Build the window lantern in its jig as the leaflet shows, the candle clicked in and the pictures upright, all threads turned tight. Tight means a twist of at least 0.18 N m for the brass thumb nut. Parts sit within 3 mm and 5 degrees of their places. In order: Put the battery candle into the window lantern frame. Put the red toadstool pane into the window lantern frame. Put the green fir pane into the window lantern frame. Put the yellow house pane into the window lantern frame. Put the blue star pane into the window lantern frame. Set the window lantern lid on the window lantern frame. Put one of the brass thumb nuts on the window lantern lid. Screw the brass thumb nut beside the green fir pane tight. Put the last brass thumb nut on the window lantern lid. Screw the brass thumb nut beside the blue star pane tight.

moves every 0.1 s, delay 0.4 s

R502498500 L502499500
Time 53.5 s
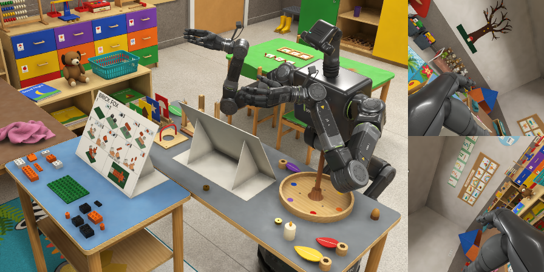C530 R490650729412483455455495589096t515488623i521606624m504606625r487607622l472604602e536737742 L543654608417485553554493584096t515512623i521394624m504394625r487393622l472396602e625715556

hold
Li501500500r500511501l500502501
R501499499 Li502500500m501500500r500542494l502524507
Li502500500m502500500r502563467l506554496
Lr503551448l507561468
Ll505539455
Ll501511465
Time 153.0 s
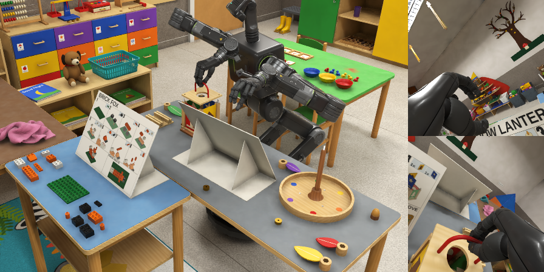C530 R499707726469594484417465457000t515540624i524550625m507549625r490541560l478541554e473650789 L532683627458564436535577554046t515484624i524423625m506423625r490459566l478461560e633702661

R500500501e504493501
R499500500e505492501
R499501500500499500500e505491502
R499501500500498500500e505491503
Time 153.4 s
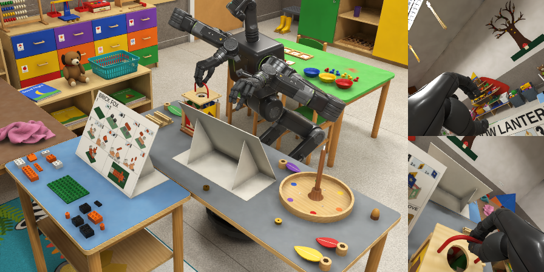C530 R499707726469594485417466457000t515540624i524550625m507549625r490541560l478541554e474649790 L532683627458564436535577554046t515484624i524423625m506423625r490459566l478461560e633702661

R499501501e504492503
R499500501500499500500e504492503
R499499501500499500500e506492502
Re504495501
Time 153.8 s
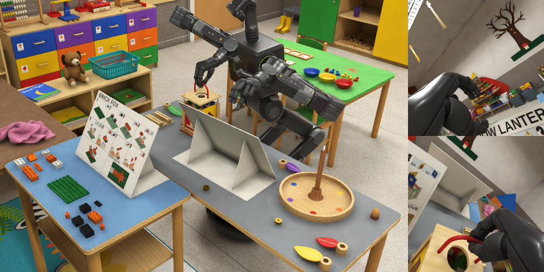C530 R499708726469594484417466456000t515540624i524550625m507549625r490541560l478541554e476646791 L532683627458564436535577554046t515484624i524423625m506423625r490459566l478461560e633702661

R500499501
hold
hold
hold
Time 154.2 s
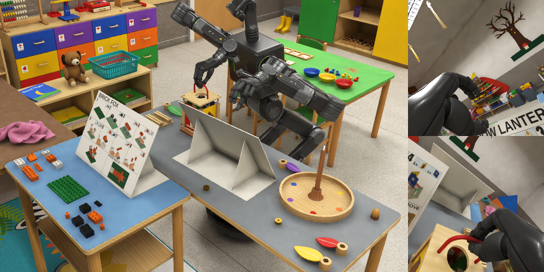C530 R499708726470594484418466454000t515540624i524550625m507549625r490541560l478541554e477643792 L532683627458564436535577554046t515484624i524423625m506423625r490459566l478461560e633702661

hold
hold
hold
R501499502
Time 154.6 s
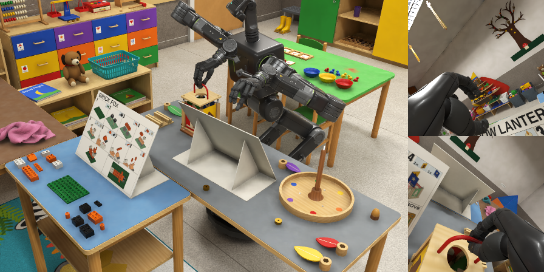C530 R499708725470594484418466454000t515540624i524550625m507549625r490541560l478541554e477643792 L532683627458564436535577554046t515484624i524423625m506423625r490459566l478461560e633702661

hold
hold
hold
R500500501
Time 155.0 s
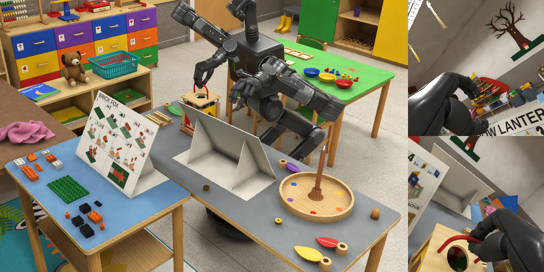C530 R499708725470594484418466454000t515540624i524550625m507549625r490541560l478541554e477643792 L532683627458564436535577554046t515484624i524423625m506423625r490459566l478461560e633702661

hold
hold
hold
hold
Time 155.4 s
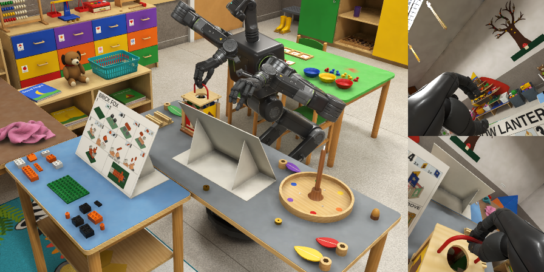C530 R499708726470594484418466454000t515540624i524550625m507549625r490541560l478541554e477643792 L532683627458564436535577554046t515484624i524423625m506423625r490459566l478461560e633702661

hold
hold
hold
R500500501
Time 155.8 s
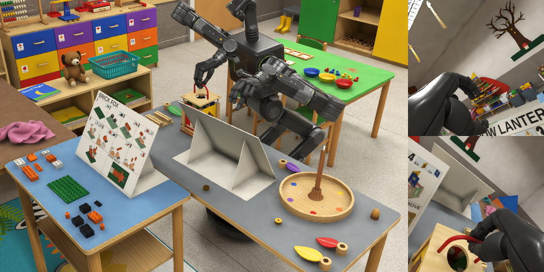C530 R499708726470594484418466454000t515540624i524550625m507549625r490541560l478541554e477643792 L532683627458564436535577554046t515484624i524423625m506423625r490459566l478461560e633702661

R500502501
R500504501
R500505501
R500505502
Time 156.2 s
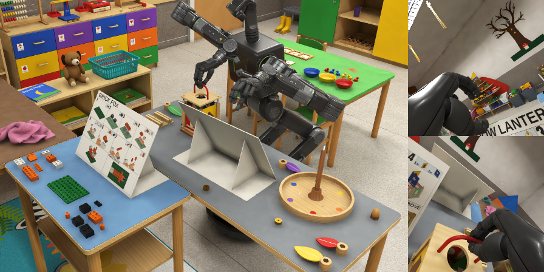C530 R499708726470594484418466454000t515540624i524550625m507549625r490541560l478541554e477643792 L532683627458564436535577554046t515484624i524423625m506423625r490459566l478461560e633702661

R500505502
R500504501
hold
R500500501
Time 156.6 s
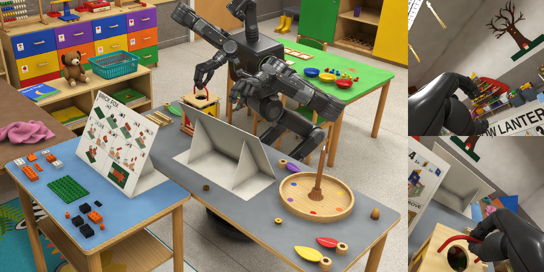C530 R499711726470594484418466454000t515540624i524550625m507549625r490541560l478541554e477644791 L532683627458564436535577554046t515484624i524423625m506423625r490459566l478461560e633702661

hold
hold
R500500501t502517494i498493497m499492496
R500501501t504533484i496485493m498485491
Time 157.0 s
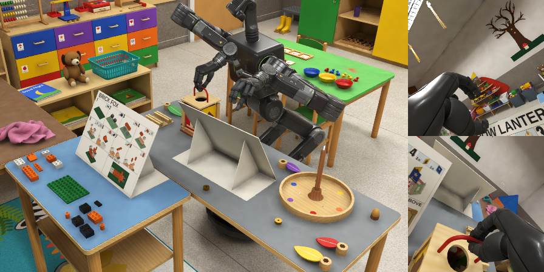C530 R499712726470594484418466454000t515540624i524550625m507549625r490541560l478541554e477645790 L532683627458564436535577554046t515484624i524423625m506423625r490459566l478461560e633702661

R500503501t507545469i493478487m496478484r499501499l500500499
R500505501t508545469i494477487r499501498l500501498
R500504501i496475486m497479484r500501497
R500503502t505533480i495482491m498484489r500500498
R500500502t501512495i497493497m499494497r500500501l500499501
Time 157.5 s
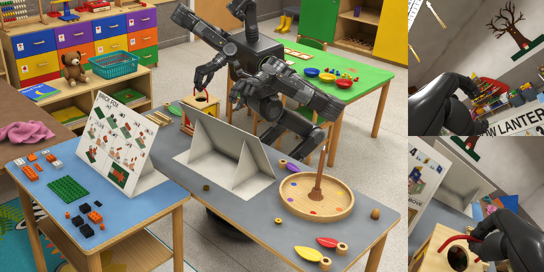C530 R499713726470594484418466454000t515543624i520550625m506548625r490541560l478541554e477645789 L532683627458564436535577554046t515484624i524423625m506423625r490459566l478461560e633702661

Rt499499500i499500500m500501500
Rt499498500i498501500m500502500
Rt500499500i499502500
Rt500499500m500502500
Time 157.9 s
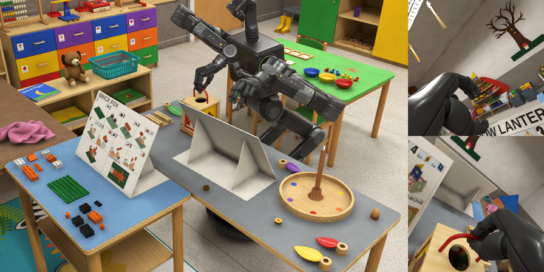C530 R499715726470594484418466454000t516546623i524550625m506547624r490542557l478542552e476646789 L532683627458564436535577554046t515484624i524423625m506423625r490459566l478461560e633702661

Rt500493500i500507500m500510500r500499503l500500502
Rt499486501i501514501m500515501r500499505
Rt499484501i501513500m500515501
Rt500490501r500499503l501500502
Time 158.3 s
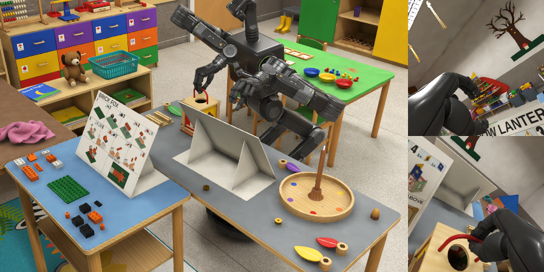C530 R499715726470594484418466454000t515542624i523553626m506549625r490542559l478540553e476646789 L532683627458564436535577554046t515484624i524423625m506423625r490459566l478461560e633702661

R500498501t500496500r500500502
R501495502r500500502
R503491503l500500502
R505484504
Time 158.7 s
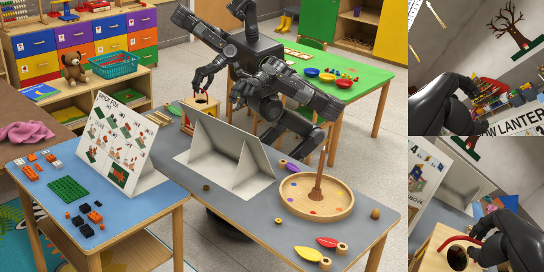C530 R499715726470594484418466454022t515528625i523565626m506565625r490541564l478540555e476646789 L532683627458564436535577554046t515484624i524423625m506423625r490459566l478461560e633702661

R507479504e507487506
R506481504l500499501
R504487504
R501494502
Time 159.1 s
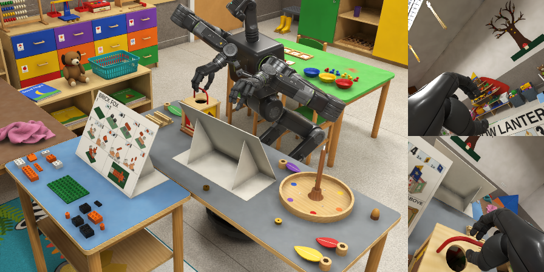C530 R500712726470594484418466454025t515526624i524567626m506567626r490541566l478540558e477644790 L532683627458564436535577554046t515484624i524423625m506423625r490459566l478461560e633702661

Rl501500501
R500499501
hold
R500498502
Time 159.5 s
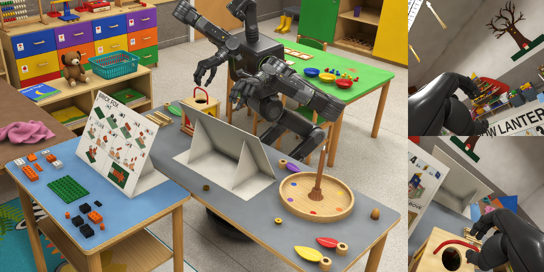C530 R502706727470594484418466454025t515526624i524567626m506567626r490541566l478539559e479641792 L532683627458564436535577554046t515484624i524423625m506423625r490459566l478461560e633702661

R497496504 L502497497502499499500
R493492507499501501500 L505495491503497498500t500499500
R487485513498502503500 L509492481506495497500t500495500i500502500m500502500r500500499l500500499
R481477520498503504500e499485530 L514490472509493496500t500498500i500501500r500501500l501500500
R475471525498503505500e498482541 L518488464511491494500t500495500i500503500m500503500
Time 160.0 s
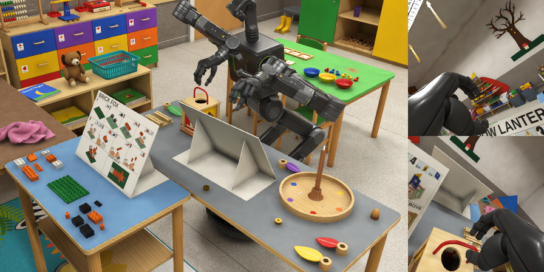C530 R502705727470594484418466454025t515526624i524567626m506567626r490541566l479539560e478641793 L532683627458564436535577554046t515484624i524423625m506423625r490459566l478461560e633702661

R471467528497503506500e496486547 L521489458513490494500t500501500i500500501m500499500r500500501
R469465530497504506500e494492549 L522494454514489494500t500501500i500501500m500500501
R469466531497505506500e495496550 L523501453515489495500t500501500m500501500
R468470531497504506500e496501549 L523507454515489496500
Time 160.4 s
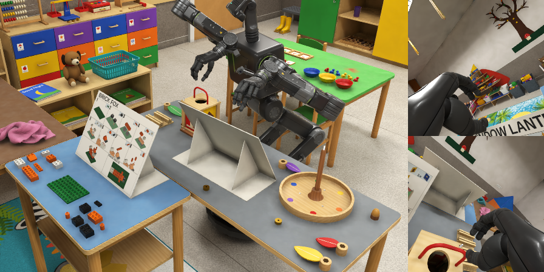C530 R495698733465592483418461458025t515526624i524567626m506567626r490541566l479539560e477636805 L537680617467573440534568565042t515481624i524424625m506424625r490460566l479461559e630699659

R467476531498504506500e495506548 L523512455515489497500m500501500
R465482533498504506500e494512548 L523515455515489497500t500499500i500501500m500501500
R464488535497504506500e494518548 L523516454515489497500i500500501
R462493537497504506500e495523549 L522515454514489497500t500495500i500502500m500502500r500500499
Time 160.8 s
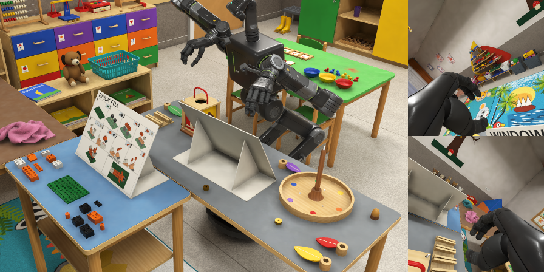C530 R482684746457588481420453464025t515526624i524567626m506567626r490541566l479539560e475634827 L547680598482587454528550582041t515481624i524425625m506425625r490460566l479461560e626693656

R461497538498504506500e497527549 L522516454514489497500t500498500m500501500r499500500
R460500538498504507500e500530548 L522518455514489497500
R461501538498504507500 L521521458513490497500
R461502538498504506500 L518526466511491498500
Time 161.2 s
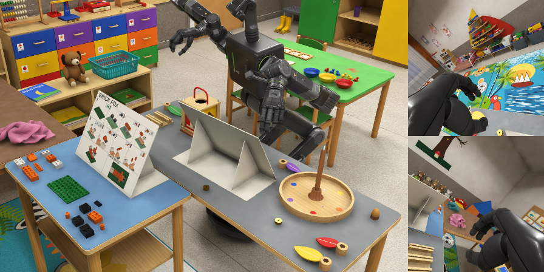C530 R467677760448583480422445470025t515526624i524567626m506567626r490541566l479539560e473642848 L557687579491596473515528595040t515480624i524426626m506426625r490460566l479461560e620687653

R461503538498504506500 L514532474508493498500
R461504538497505507500 L509539483504495498500
R461506538497505507500e516538536 L506546489502497499500
R462508537498504506500e519536533 L503550496
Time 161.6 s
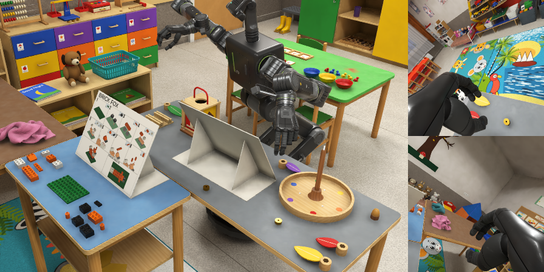C530 R450677776440578481426437476025t515526624i524567626m506567626r490541566l479540560e474657869 L566696561498600493502507600036t515478624i524427625m506427625r490460566l479461560e607678649

R462508537498504506500 L502552499
R466508534499503506500 L500551501
R472508528499503505500 L500551502
R480505520499502504500 L500545501500500500500
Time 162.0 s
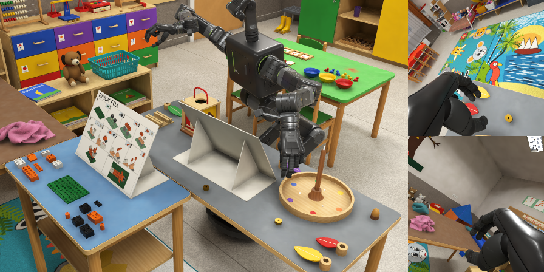C530 R433679791432571483431430483025t515526624i524567626m506567626r490541566l479539560e480673885 L569714555500600501496499600036t515479624i524427625m506427625r490460566l479461560e605682648

R487503513 L500538501
R494501507499501501500 L500526501
L500516501
L500506501
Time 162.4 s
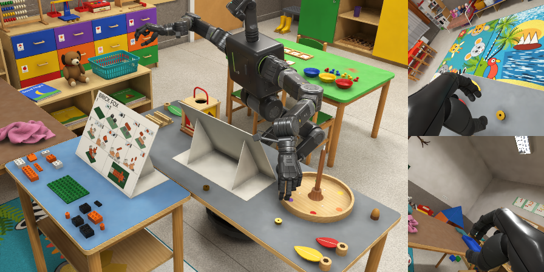C530 R419682804426566485436425487025t515526624i524567626m506567626r490541566l479540560e487684892 L569736555500600500496500600036t515479624i524427625m506427625r490460566l479461560e607687648

hold
hold
hold
hold
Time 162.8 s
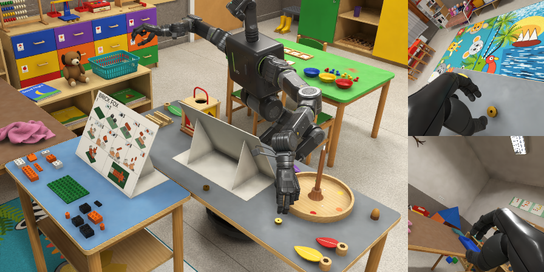C530 R417683806425564485437423488025t515526624i524567626m506567626r490541566l479540560e487685893 L569747555500600500496500600036t515479624i524427625m506427625r490460566l479461560e607689648

hold
L500498500
hold
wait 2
L500504501
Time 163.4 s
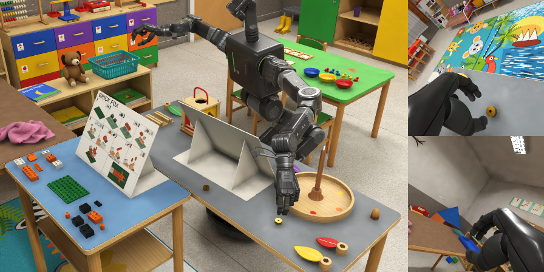C530 R417683806425564485437423488025t515526624i524567626m506567626r490541566l479539560e487685893 L569747555500600500496500600036t515479624i524427625m506427625r490460566l479461560e607689648

L500510501
L500519501e496501499
L500524501
L500523500t500496499i500502499m500502499r500500499l500500499
L501520501t500499500i500502500m500502500r501500500l500501500
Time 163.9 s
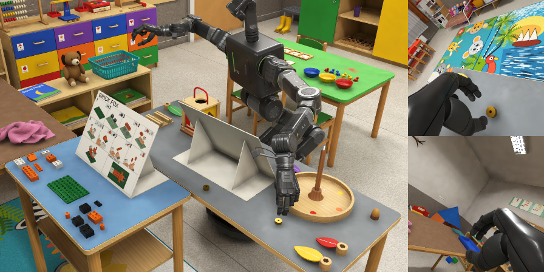C530 R417683806425564485437423488025t515526624i524567626m506567626r490541566l479540560e487685893 L569748554500600500496500600036t515479624i524427625m506427625r490460566l479461560e606690648

L500513501t500497500m500502500l500500499
L500507501t500493499i500503500m500504499r500500498l500500498
L500502501t500501500i500500501m500501500r499500500l500500501
Li500499500m500499500l500500501
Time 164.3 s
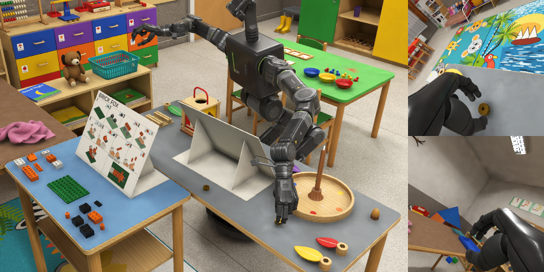C530 R417683806425564485437423488025t515526624i524567626m506567626r490541566l479540560e487685893 L569758554500600500496500600034t515477624i524429625m506428625r490460566l479461559e603691647

Lt500504501i500499500m500498501r500500501
hold
Lt500498500i500503500m500502500
Lt500494500i500509500m500508500
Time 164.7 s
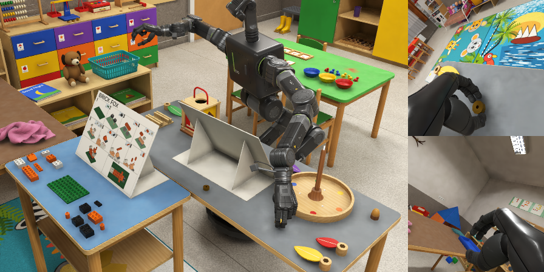C530 R417683806425564485437423488025t515526624i524567626m506567626r490541566l479540560e487685893 L569761554500600500496500600029t515474624i524430626m506431625r490460565l479461559e603692647

L500499501i500510500m500510500
Lt500495500i500505500m500505500
Lt500498500i500503500
Lt500494498i500502499m500501499
Lt501489497i499505498m500505498r500500497l501500498
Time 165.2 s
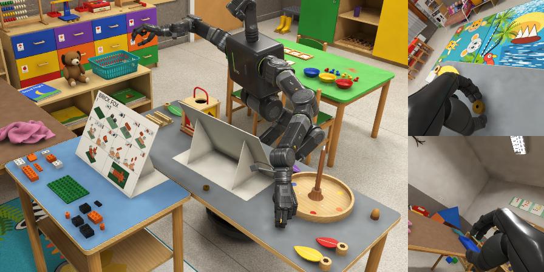C530 R417683806425564485437423488025t515526624i524567626m506567626r490541566l479539560e487685893 L569761554500600500496500600024t515474624i524435626m506434625r490460566l478461559e603692647

hold
L500497501m500506498r500500497l501499497
L500491501r500500497
L501481500r500500497l501500498
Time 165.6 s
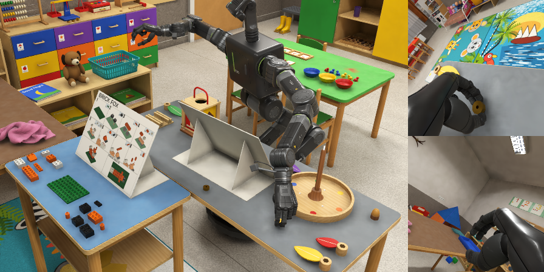C530 R417683806425564485437423488025t515526624i524567626m506567626r490541566l479540560e487685893 L569761555500600500496500600020t515472624i524438625m506436625r490460566l478461559e603692647

L501466500m499505498r500500497l500500498
L500452501500499500500
L499444502r500499497l500500498
L500442502500499500500
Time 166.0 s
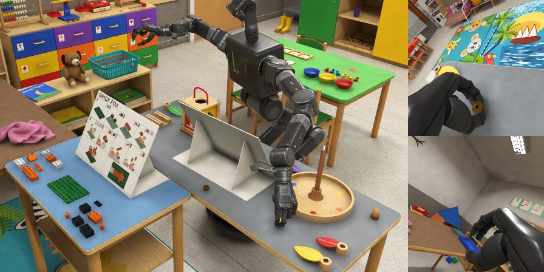C530 R417683806425564485437423488025t515526624i524567626m506567626r490541566l479540560e487685893 L569760554500600500496500600018t515471624i524439625m507437625r490460562l479460556e604691647

L500441501500499500500t501488497i499505499m500506498r500499498l500499498e500485500
L500441501500498500500t502487497i499506499r500499498l500499498e494483500
L499441501t502486496m500507497e489483499
L500442502500499499500i499507498r499499499l500499499e486480500
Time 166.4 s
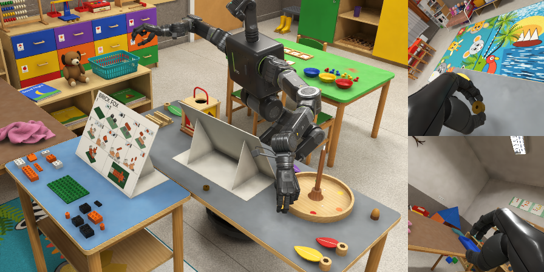C530 R417683806425564485437423488025t515526624i524567626m506567626r490541566l479540560e487685893 L569740554500600500495500600018t515471624i524439625m506437625r490460559l479460554e607687648

L498444505500499499500t501487496r499499499l500499499
L495449509
L491457518500498500500
L486465527
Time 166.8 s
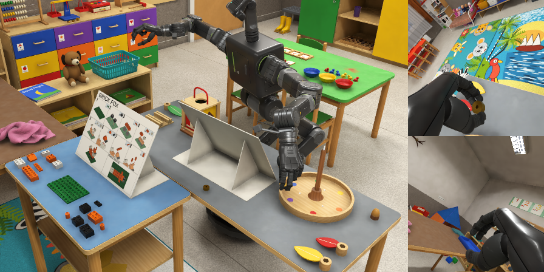C530 R417683806425564485437423488025t515526624i524567626m506567626r490541566l479539560e487685893 L569716554499600500493500600018t515470624i524438626m506437625r490459557l478459552e603679648

L481475537
L477482544500499500500
L475487549500498500500
L474489551
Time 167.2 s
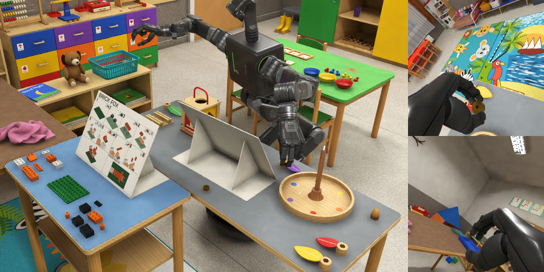C530 R417683806425564485437423488025t515526624i524567626m506567626r490541566l479539560e487685893 L567696560500600500490500600017t515471624i524439625m506437625r490458556l478458551e602674649

L473489551501499500500e505499502
L472489552501499500500e500495501
L472489553501499500500e497492501
L473490552501499500500
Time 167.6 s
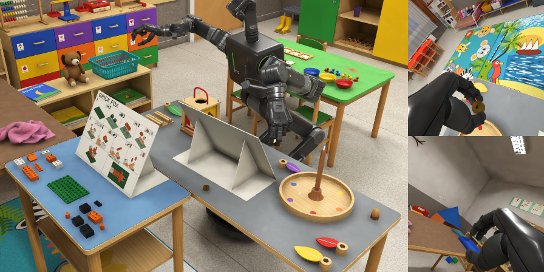C530 R417683806425564485437423488025t515526624i524567626m506567626r490541566l479539560e487685893 L557689578500600499489501599017t515471624i524439625m506437625r490458556l478458551e608676649

L473490551501499500500
L472490552501499500500e487483501
L472490552501499500500e487471505
L472489552501499500500e488463509
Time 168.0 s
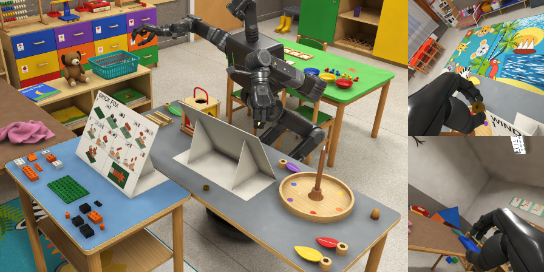C530 R417683807425564485437424488025t515526624i524567626m506567626r490541566l479540560e487685893 L546684599500600499487501599017t515471624i524439625m506437625r490458556l478458551e607674650

L473489552501499500500e485460512
L474490551501498500500e482461514
L474490550e478464515
L474489550501499500500e475466516
